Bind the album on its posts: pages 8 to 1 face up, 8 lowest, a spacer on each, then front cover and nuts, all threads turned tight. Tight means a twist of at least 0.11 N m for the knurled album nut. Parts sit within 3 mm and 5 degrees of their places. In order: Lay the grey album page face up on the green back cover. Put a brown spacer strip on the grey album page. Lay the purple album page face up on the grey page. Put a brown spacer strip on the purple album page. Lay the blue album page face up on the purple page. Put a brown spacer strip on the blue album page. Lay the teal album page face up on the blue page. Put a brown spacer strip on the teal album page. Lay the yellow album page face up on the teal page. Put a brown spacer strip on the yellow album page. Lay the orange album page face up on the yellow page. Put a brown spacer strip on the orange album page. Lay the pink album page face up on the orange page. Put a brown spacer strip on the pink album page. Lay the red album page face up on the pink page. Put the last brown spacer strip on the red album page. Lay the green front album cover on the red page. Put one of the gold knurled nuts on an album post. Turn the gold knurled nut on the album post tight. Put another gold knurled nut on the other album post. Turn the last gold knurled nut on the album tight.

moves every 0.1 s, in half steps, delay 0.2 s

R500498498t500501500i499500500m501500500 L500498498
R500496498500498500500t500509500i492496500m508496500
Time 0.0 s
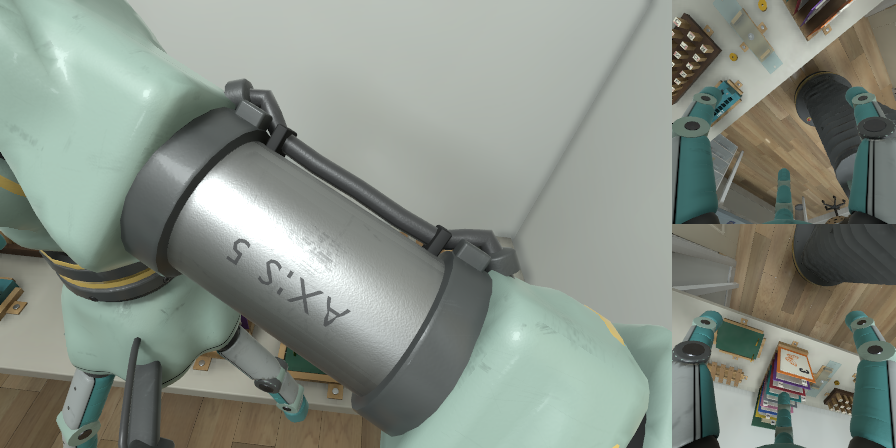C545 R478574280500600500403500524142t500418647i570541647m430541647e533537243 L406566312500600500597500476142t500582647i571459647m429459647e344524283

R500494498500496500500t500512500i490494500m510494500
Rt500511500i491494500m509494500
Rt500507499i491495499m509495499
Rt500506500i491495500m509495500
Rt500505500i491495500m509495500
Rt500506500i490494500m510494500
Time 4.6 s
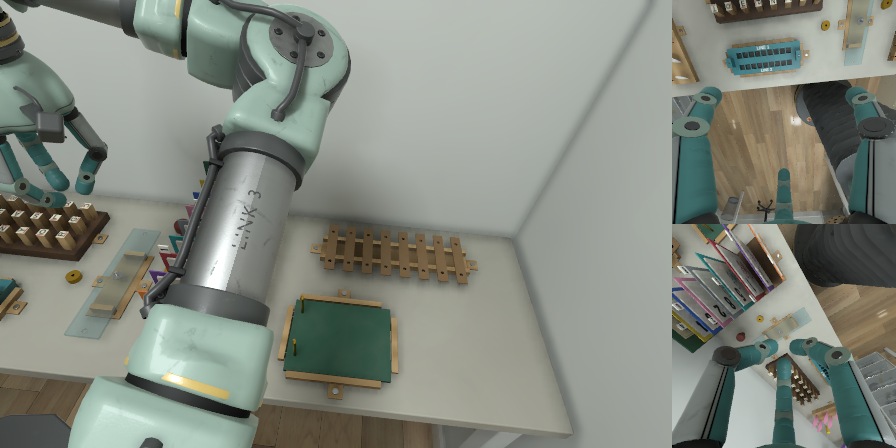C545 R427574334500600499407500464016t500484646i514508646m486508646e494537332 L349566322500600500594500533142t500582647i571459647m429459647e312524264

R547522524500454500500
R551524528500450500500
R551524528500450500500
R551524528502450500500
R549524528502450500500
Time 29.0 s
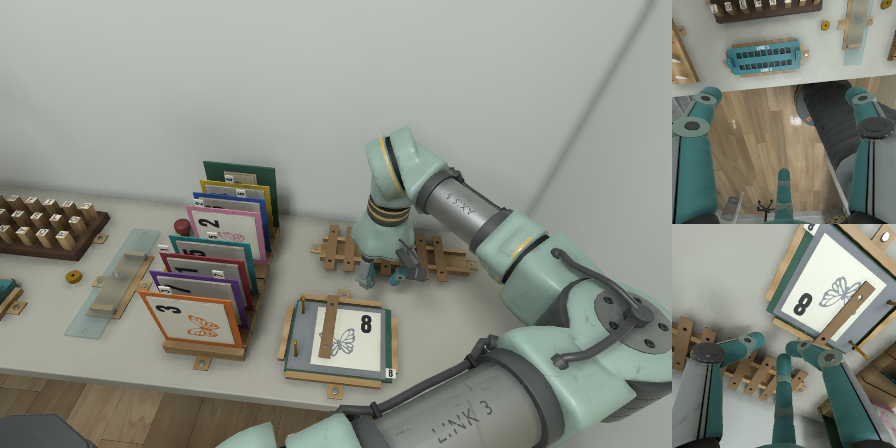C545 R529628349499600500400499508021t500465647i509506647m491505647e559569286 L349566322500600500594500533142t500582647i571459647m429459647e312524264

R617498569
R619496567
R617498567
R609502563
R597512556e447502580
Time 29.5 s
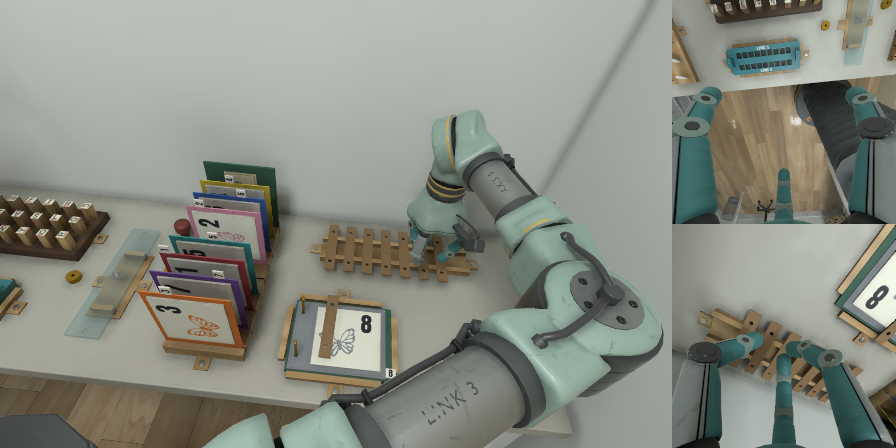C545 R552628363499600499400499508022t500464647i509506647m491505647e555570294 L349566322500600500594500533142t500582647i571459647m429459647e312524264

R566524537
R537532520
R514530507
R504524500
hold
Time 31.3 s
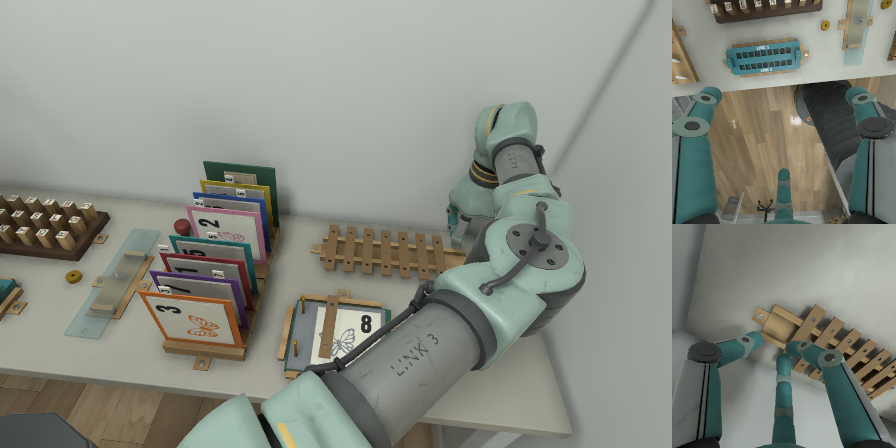C545 R568627372500600500400500508022t500464647i509506647m491505647e548569304 L349566322500600500594500533142t500582647i571459647m429459647e312524264

hold
hold
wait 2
Rt500498501i503501501m497502501
Rt500487504i517510506m482511506
Rt500472504i537521506m467519507
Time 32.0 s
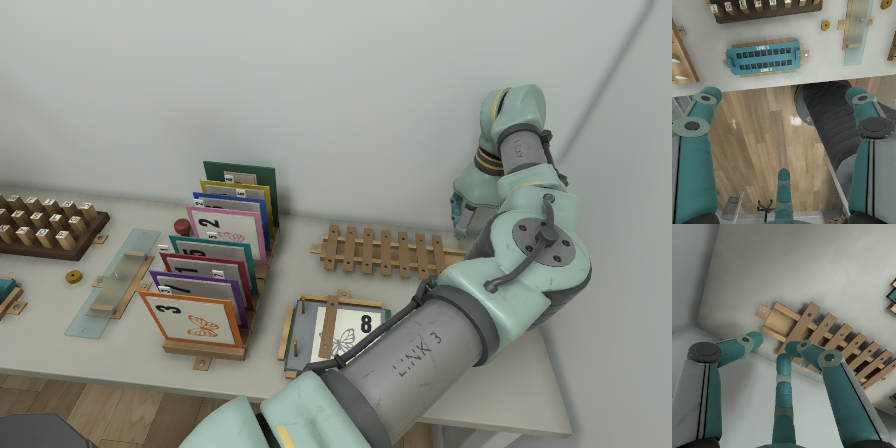C545 R568623372500600500400500508022t500464647i509506647m491505647e548567304 L349566322500600500594500533142t500582647i571459647m429459647e312524264

Rt500462500i548528500m453527502
Rt500469496i540523496m455526495
Ri530517493m469518493
Ri516509495m483510494
Rt500497500m493504497
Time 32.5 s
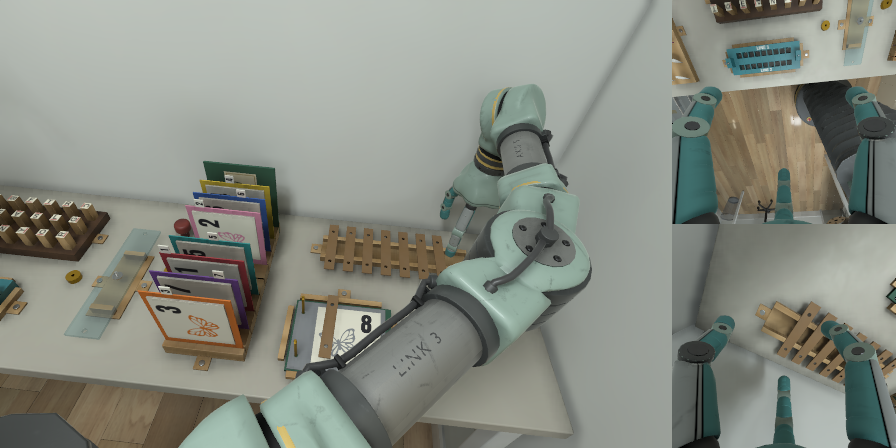C545 R568623372500600500400500508135t500421647i563537650m436537650e548567304 L349566322500600500594500533142t500582647i571459647m429459647e312524264

Rt500498500
Rt500498499
hold
Rt500509500i493496500m507496500
Rt500513501i490494500m510494500
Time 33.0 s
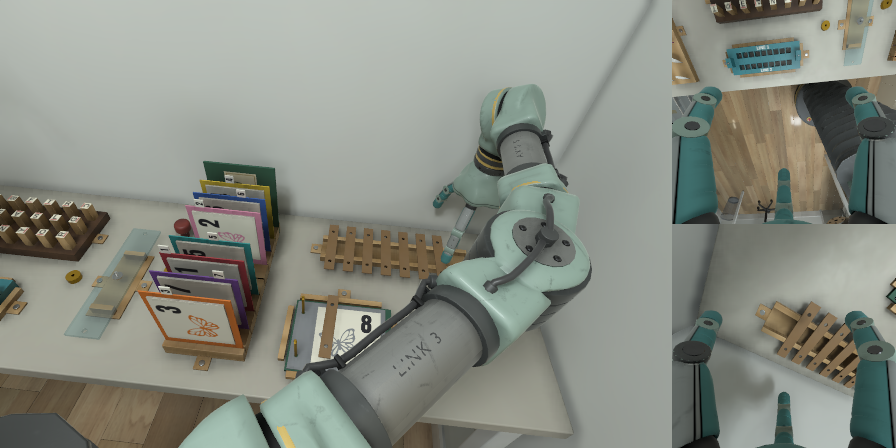C545 R568623372500600500400500508142t500418646i570541647m429541647e548567304 L349566322500600500594500533142t500582647i571459647m429459647e312524264

Rt500512500i491495499m509495499
Rt500508499i491495499m508495499
Rt500506500i491495500m509495500
Rt500505500i490494500m510494500
Rt500505500i489494500m510494500
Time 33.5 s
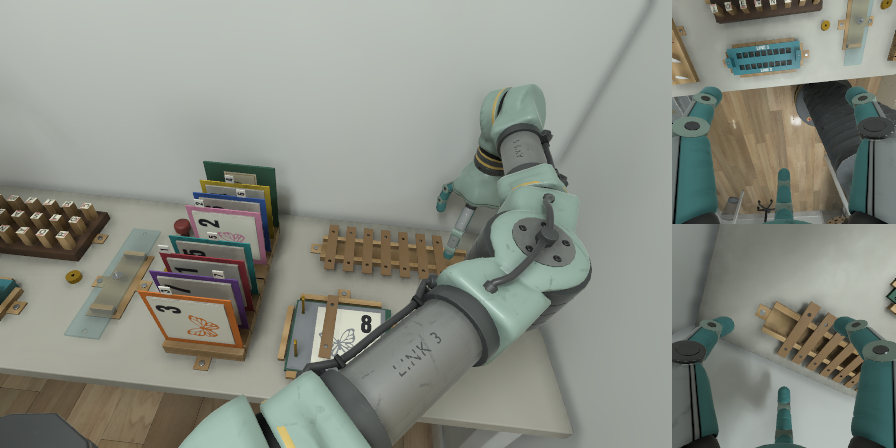C545 R568623372500600500400500508117t500433646i557533646m442533647e548567304 L349566322500600500594500533142t500582647i571459647m429459647e312524264

Rt500507500i490494500m510494500
Rt500508500i490494500m510494500
Rt500508500i490494497m510494498
Rt500508500i490494493m510494494
Rt500509500i489494489m510494490
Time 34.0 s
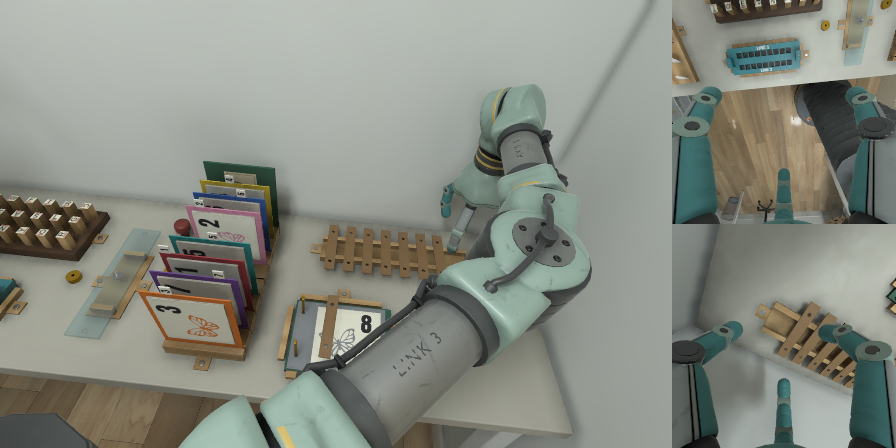C545 R568623372500600500400500508087t500443647i542524646m457524647e548567304 L349566322500600500594500533142t500582647i571459647m429459647e312524264

Rt500509500i490494489m511494488
Rt500512494i496498494m504498494
Rt500512490i497498497m504498496
Rt500512487
Rt500508495i498499498m503499497
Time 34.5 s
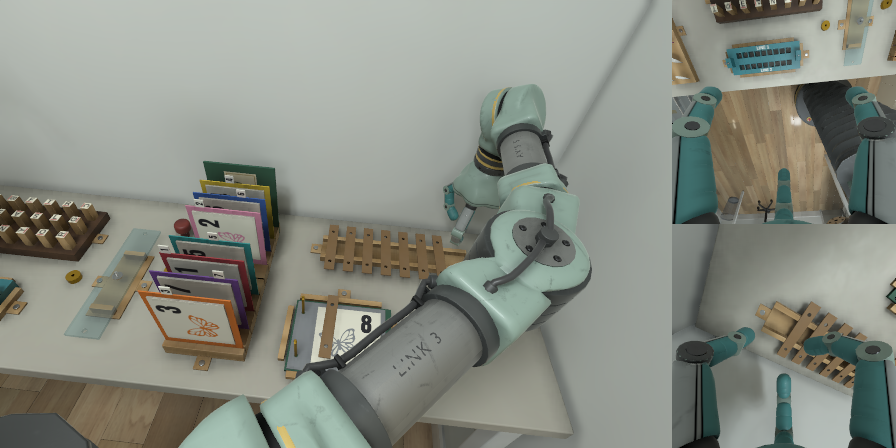C545 R568623372500600500400500508054t500459643i528516634m472516634e548567304 L349566322500600500594500533142t500582647i571459647m429459647e312524264

Rt500502502i494497497m506497497
Rt500497502i500501500m499500500
Rt500501497i501501501m499500501
Rt500501497i500499500m501499500
Rt500501498i501500501m499501501
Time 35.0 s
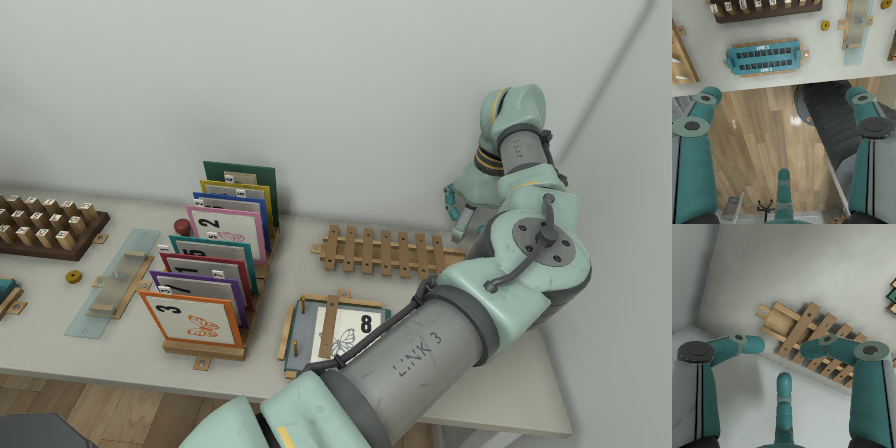C545 R568623372500600500400500508044t500467637i524515632m475514632e548567304 L349566322500600500594500533142t500582647i571459647m429459647e312524264

Rt500501498
hold
Ri501501500
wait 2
R481500487
R463506474
R434512455
R409516440500502500500
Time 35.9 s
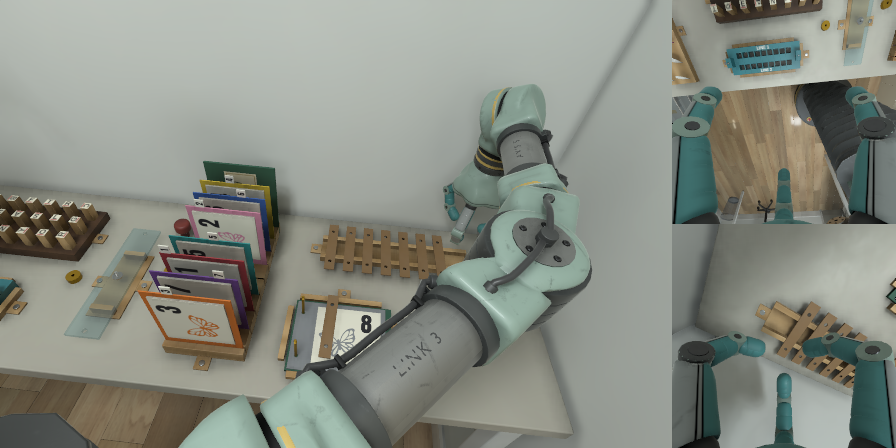C545 R567623372500600500400500508045t500469633i526515633m474515633e550568302 L349566322500600500594500533142t500582647i571459647m429459647e312524264

R393520429
R385520425
R385522423500502502500
R383522423
R385524423
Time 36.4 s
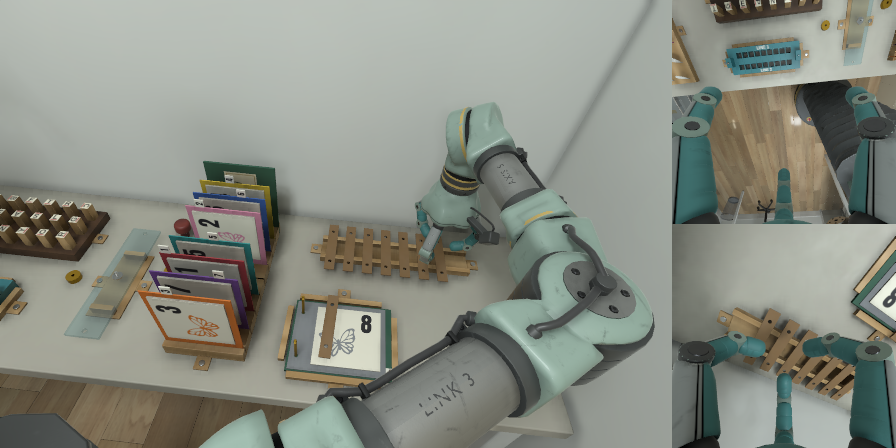C545 R549628361501600500400501509045t500469633i526515633m474515633e558569289 L349566321500600500594500533142t500582647i571459647m429459647e312524264

R385522425500502502500
R387522425
R389520429
R397520432498502502500
R405518438
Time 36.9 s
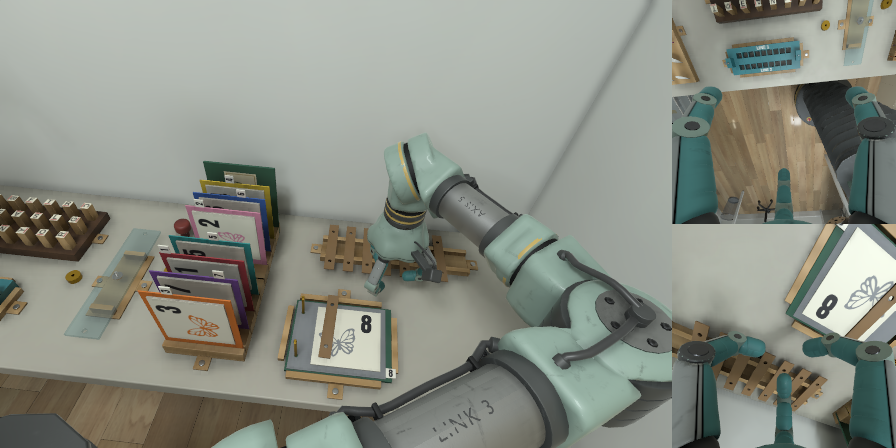C545 R527633347500600501401500510045t500469633i526515633m474515633e560568284 L349566321500600500594500533142t500582647i571459647m429459647e312524264

R413516444
R424514447
R436512457
R453508468500502500500
R471504479
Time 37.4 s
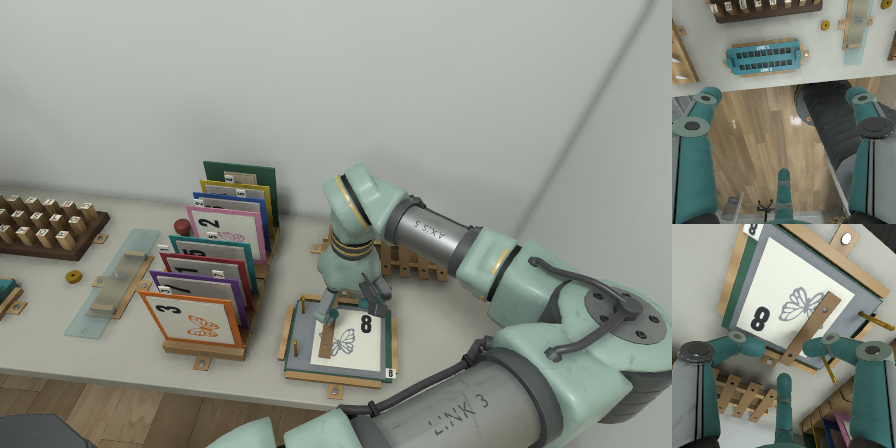C545 R509636336500600500401500511045t500469633i526515633m474515633e559570287 L349566322500600500594500533142t500582647i571459647m429459647e312524264

hold
R494498494
hold
hold
hold
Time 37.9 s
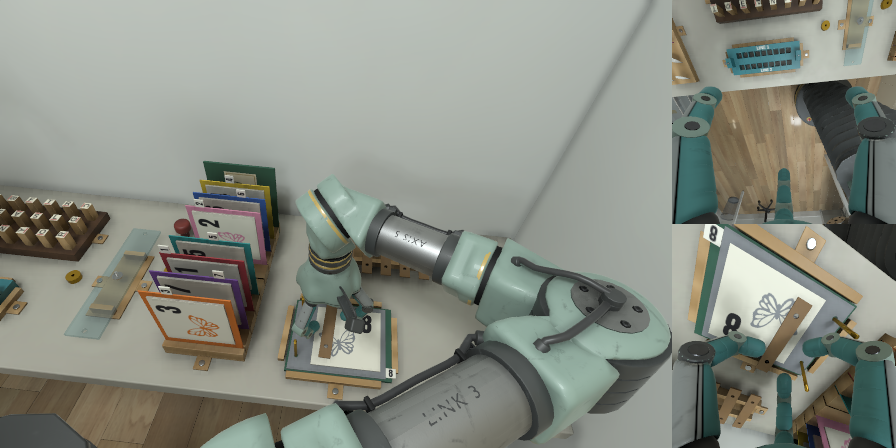C545 R504638333500600500401500512045t500469633i526515633m474515633e558570288 L349566322500600500594500533142t500582647i571459647m429459647e312524264

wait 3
R498502498
R498508498
R498518498
R498524498
R498528498
R498526498
R498520498
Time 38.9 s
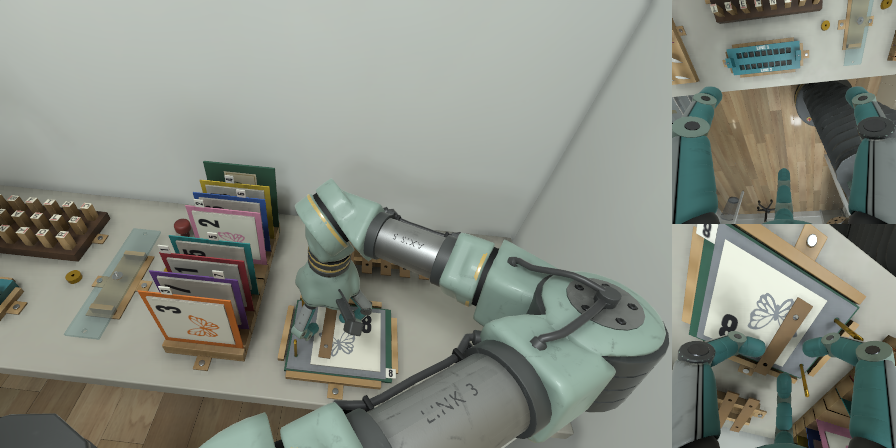C545 R504641333500600500401500512045t500469633i526515633m474515633e558571289 L349566322500600500594500533142t500582647i571459647m429459647e312524264

R498516498
R498512498
R498510496
hold
hold
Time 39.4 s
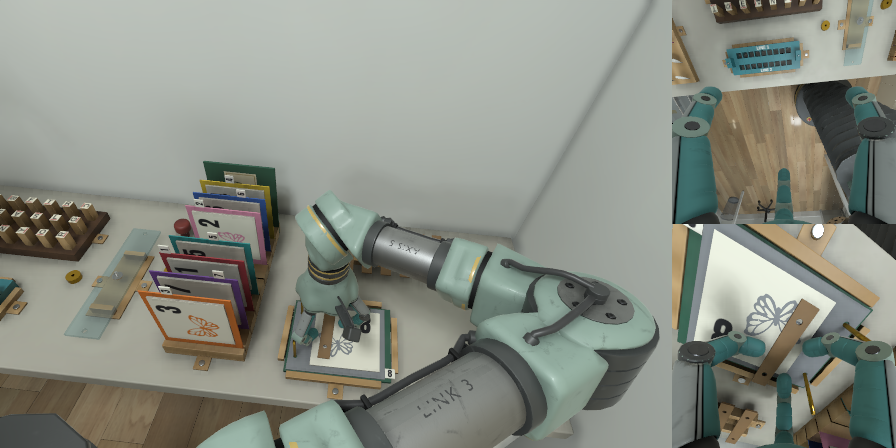C545 R504645333499600499401499512045t500469633i526515633m474515633e557571289 L349566322500600500594500533142t500582647i571459647m429459647e312524264

hold
hold
Rt500503500i495498500m505497500
hold
Rt500504500i495497500
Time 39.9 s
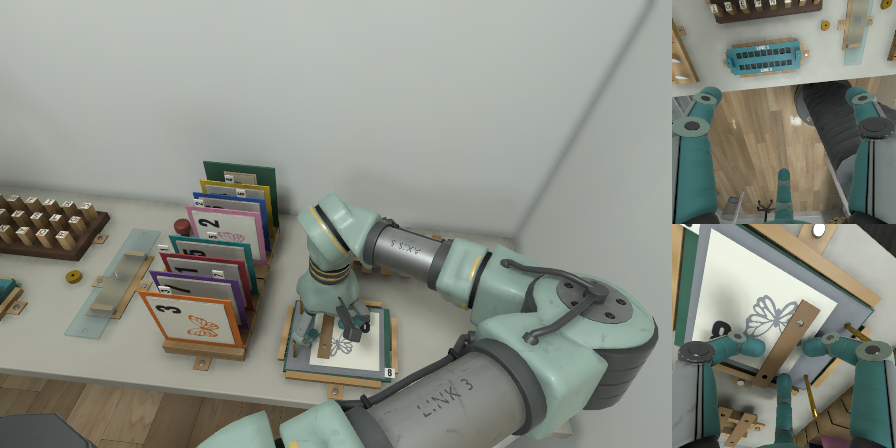C545 R504645333499600499401499512044t500470633i526515633m475515633e558571289 L349566322500600500594500533142t500582647i571459647m429459647e312524264

Rt500505500i495497500m504497500
Ri496497500m504497500
Rt500504500i496498500m504498500
Rt500503500i496498500m504498500
Rt500503500i496498500m504498500
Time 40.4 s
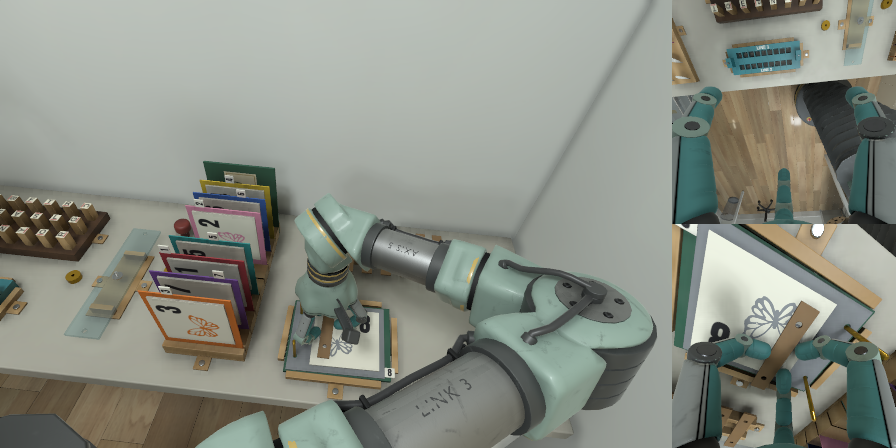C545 R504645333500600500401500512028t500476633i518510633m481510632e557572289 L349566321500600500594500533142t500582647i571459647m429459647e312524264

Rt500499500i496498500m504498500
Ri501500500m504497500
Rm504497500
Rm504497500
Rt500503499i497498499m501499499
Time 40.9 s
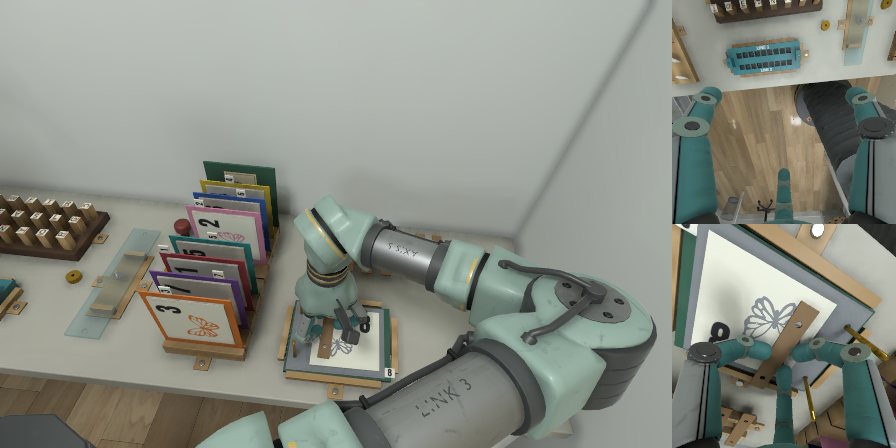C545 R504645333500600500401500512023t500476633i516509633m486509633e557572290 L349566322500600500594500533142t500582647i571459647m429459647e312524264

Rt500505498i494496497m503498497
hold
R500498498t500505499m503497498
Ri498497499m502496499
hold
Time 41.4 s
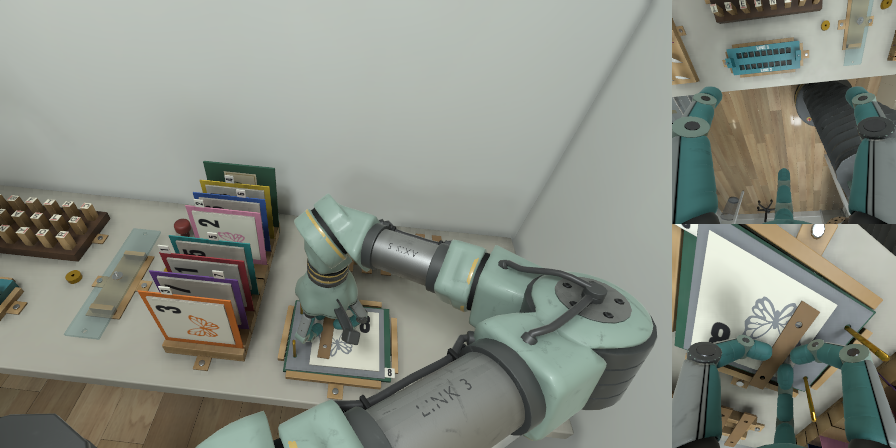C545 R504645333500600500401500512019t500477633i513509632m488509632e557572289 L349566321500600500594500533142t500582647i571459647m429459647e312524264

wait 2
R500496498
R500492498t500504498i499496498m501495498
R500486498
R498480498
R498472498
R498466498
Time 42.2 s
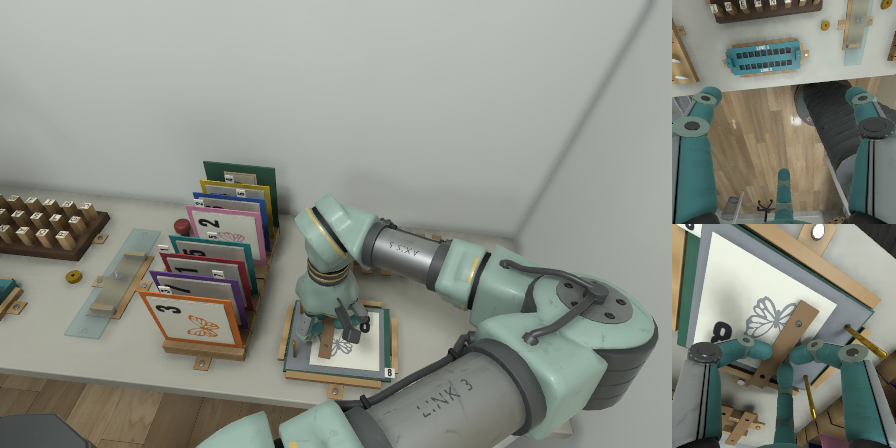C545 R504644333500600500401500512019t500477633i512508631m489508632e558571289 L349566322500600500594500533142t500582647i571459647m429459647e312524264

R500458498
R500454498t500505497i500497500m499496499
R500456498
R498464498
hold
